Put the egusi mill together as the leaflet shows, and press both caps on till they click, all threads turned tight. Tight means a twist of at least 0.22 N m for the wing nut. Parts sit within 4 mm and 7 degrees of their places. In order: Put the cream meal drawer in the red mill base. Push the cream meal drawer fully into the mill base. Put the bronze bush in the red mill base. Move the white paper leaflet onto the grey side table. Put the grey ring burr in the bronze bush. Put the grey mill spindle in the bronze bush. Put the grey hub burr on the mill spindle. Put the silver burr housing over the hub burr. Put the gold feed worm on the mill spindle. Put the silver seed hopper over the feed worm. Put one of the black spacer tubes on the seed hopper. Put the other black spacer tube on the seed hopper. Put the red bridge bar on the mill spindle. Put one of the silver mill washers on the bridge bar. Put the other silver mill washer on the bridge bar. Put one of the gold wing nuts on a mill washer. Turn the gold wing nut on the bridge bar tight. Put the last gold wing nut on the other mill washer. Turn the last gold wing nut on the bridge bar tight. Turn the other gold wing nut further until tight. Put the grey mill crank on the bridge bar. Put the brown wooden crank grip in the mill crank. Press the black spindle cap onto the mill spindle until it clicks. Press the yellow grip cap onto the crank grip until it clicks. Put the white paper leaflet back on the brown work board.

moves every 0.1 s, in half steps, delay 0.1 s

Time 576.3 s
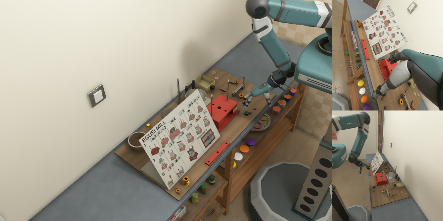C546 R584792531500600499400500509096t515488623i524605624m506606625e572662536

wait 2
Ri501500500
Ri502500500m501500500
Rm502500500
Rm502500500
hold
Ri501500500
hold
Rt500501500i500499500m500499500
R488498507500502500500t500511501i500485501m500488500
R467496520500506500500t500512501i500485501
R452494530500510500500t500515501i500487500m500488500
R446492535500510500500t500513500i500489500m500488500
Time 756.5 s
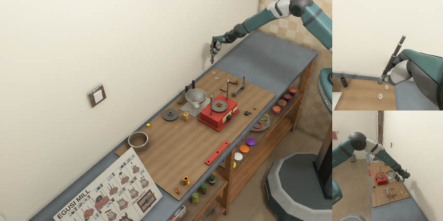C546 R546791648464592488460496592000t515534624i516554626m506540564e633691584

hold
R502500501
hold
hold
hold
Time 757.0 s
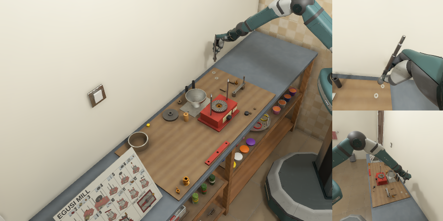C546 R547791649464593488460496592000t515534624i516554626m506540564e633691584

B500500502
B500500510
B500500521
R500498498 B500500534
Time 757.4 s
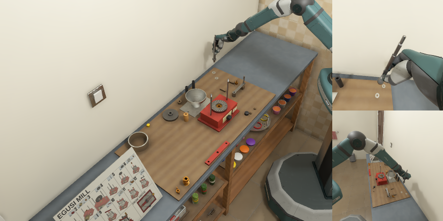C546 R544791645464593487458496591000t515534624i516554626m506540564e632691582

R499498496 B500500544
B500500554
B500500562
R500498498 B500500569
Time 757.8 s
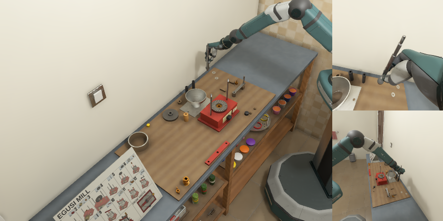C546 R530791620467593482445496583000t515534624i516554626m506540564e626690571

B500500574
B500500578
R500500500 B500500580
B500500581
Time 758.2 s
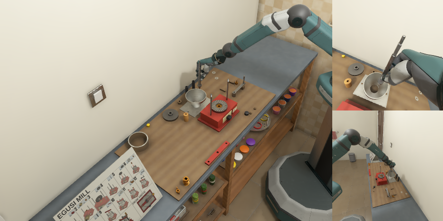C546 R516791580472593475427496569000t515534624i516554626m506540564e620690554

B500500580
B500500577
B500500572
B500500566
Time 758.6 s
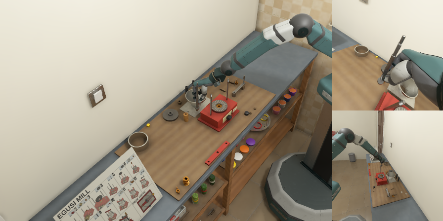C546 R512791537478593469414496550000t515534624i516554626m506540564e619691536

B500500559
R500498500 B500500550
B500500540
R499498502 B500500530
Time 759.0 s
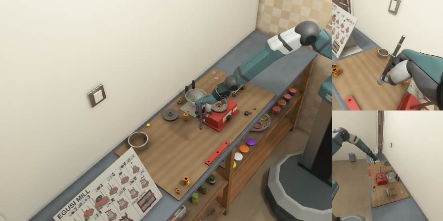C546 R514791507483593466407496536000t515534624i516554626m506540564e620691524

B500500518
R501500503 B501500507
B508500501
B517500499
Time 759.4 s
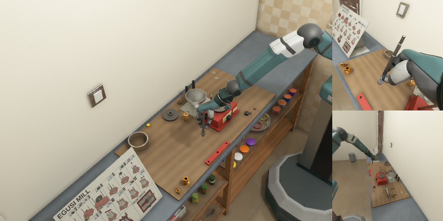C546 R515791503484593466406496534000t515534624i516554626m506540564e620691521

B519500499
B511500500
B503500508
B499500519
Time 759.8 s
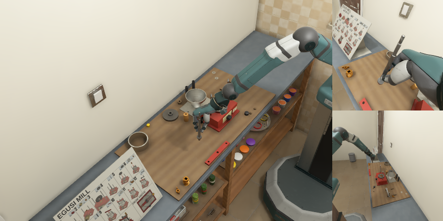C546 R510791498484593466406496533000t515534624i516554626m506540564e616691517

R502496501500500500500 B499500525
R499502494 B500500517
R499500502
hold
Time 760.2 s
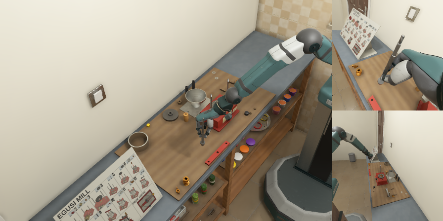C546 R513791489486593465404496528000t515534624i516554626m506540564e617691513

hold
hold
E499500
E487500
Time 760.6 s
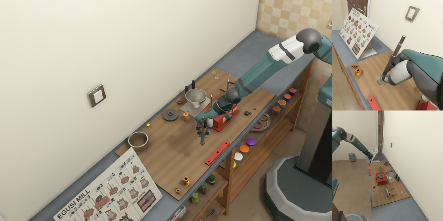C546 R513791489486593465404496529000t515534624i516554626m506540564e617691513

E461500
E427500
E395500
E373500
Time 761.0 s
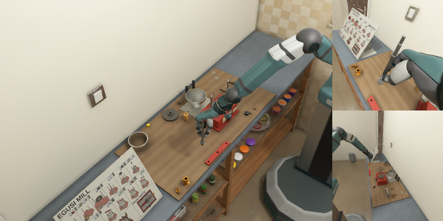C546 R513791489486593465404496529000t515534624i516554626m506540564e617691513

E366500
E374500
E397500
E431500
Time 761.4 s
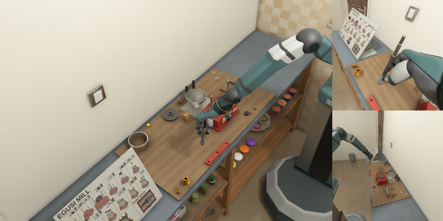C546 R513791489486593465404496529000t515534624i516554626m506540564e617691513

hold
hold
hold
hold
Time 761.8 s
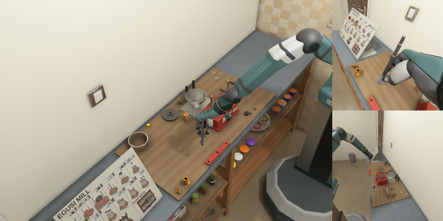C546 R513791489486593465404496529000t515534624i516554626m506540564e617691513

hold
hold
R525488505
R550476514
R578462529500502500500
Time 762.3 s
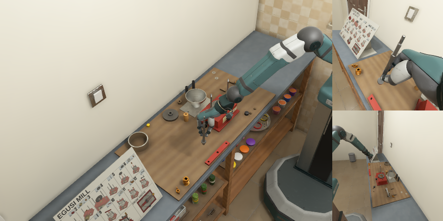C546 R517789491486593465404496529000t515534624i516554626m506540564e621686514

R587460547500506500500
R578468579500512500500
R561480605499518498500
R542490623499524498500
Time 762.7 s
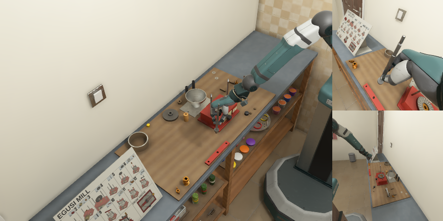C546 R534782509482593467408496539000t515534624i516554626m506540564e633674520

R528496632499526498500
R520500636501526498500
R519500638502526499500
R522500640502526499500
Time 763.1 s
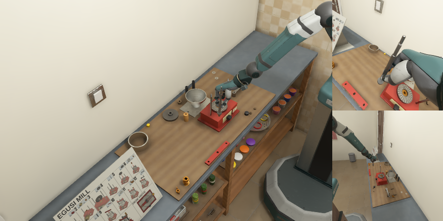C546 R539782537476593471417496555000t515534624i516554626m506540564e637672529

R521504638500526500500
R521524632500526500500
R518550620500522500500
R513576590501516498500
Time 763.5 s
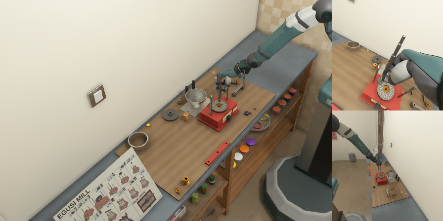C546 R542787559472593475427496568000t515534624i516554626m506540564e636674538

R509588558502510499500
R504578528
R503556511500502500500
R502530506
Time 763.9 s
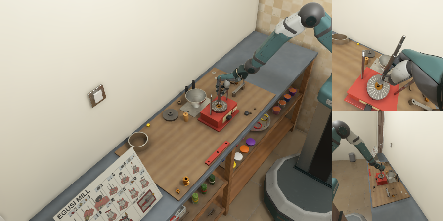C546 R543803566472593476430497571000t515534624i516554626m506540564e627683544

hold
hold
R502498499
hold
hold
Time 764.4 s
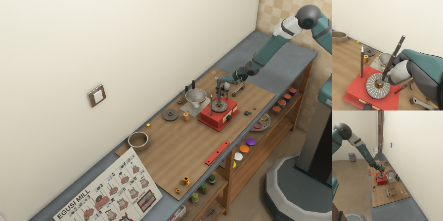C546 R543804567471593476430497571000t515534624i516554626m506540564e626684545

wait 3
R499498498
hold
hold
R502500499
hold
hold
R500502500501502502500
R501506502499502502500
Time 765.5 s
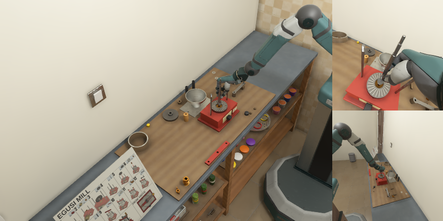C546 R543804567471593476430496571000t515534624i516554626m506540564e626684545

R501508502
R501510502
R500510500
R500510500
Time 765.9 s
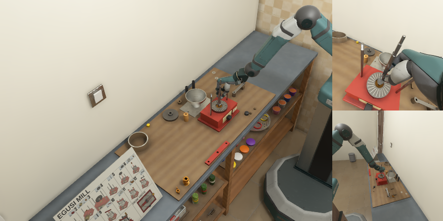C546 R543806567470592476430496572000t515534624i516554626m506540564e625685545

R500510500
R502510499
R502510499
R500510500
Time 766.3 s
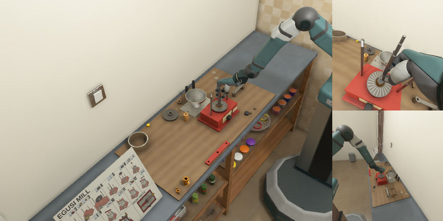C546 R543808567470592476430496572000t515534624i516554626m506540564e624687546

R500508500
R500508500
hold
R500502500
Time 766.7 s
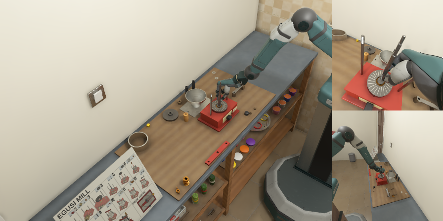C546 R543810567470592476430496572000t515534624i516554626m506540564e623688546

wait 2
Rt501508498i501492497
Rt499500500i500499500
Rt500498500i500502500
Rt500496500i499504500
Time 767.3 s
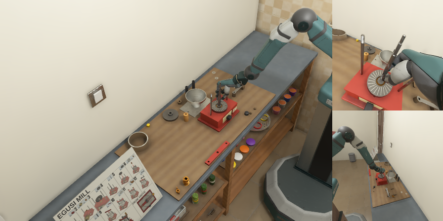C546 R543810567470592476430496572000t515533624i516556626m506540564e623688546

Rt500492500i499511499m500500502
Rt501492500i499512499m500502505
Rt500498500i499508499m501501505
Ri500502500m500503506
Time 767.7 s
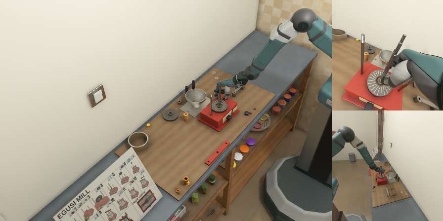C546 R543810567470592476430496572014t515525624i515567625m506541568e623688546

R500500500t500503500m500502505
hold
Rm500500502
Rm500500502
Rm500501502
